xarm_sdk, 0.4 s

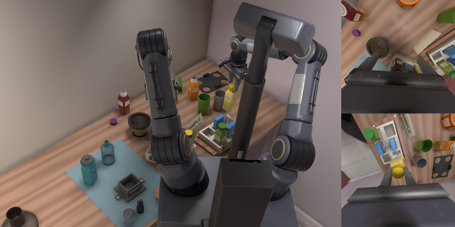R 539 -59 1013, 0 0 -100, 85 53 1, 33. L 498 252 961, 0 0 -100, 0 -100 0, 110. Base. Camera -805 204 2092, 73 0 -68, 4 -100 4
right.set_servo_cartesian([538.6, -58.6, 1013.1, 179.7, 0.0, 121.7])
right.set_gripper_position(252)
left.set_servo_cartesian([498.3, 252.4, 961.2, -180.0, 0.1, 0.0])
left.set_gripper_position(850)
base.move(0.0, 0.0, 0.0)

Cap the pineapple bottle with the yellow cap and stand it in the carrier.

right.set_servo_cartesian([536.2, -60.7, 978.7, 179.8, 0.0, 118.6])
right.set_gripper_position(216)
left.set_servo_cartesian([498.4, 252.5, 961.1, -180.0, 0.1, 0.0])
base.move(0.0, 0.1, 0.0)
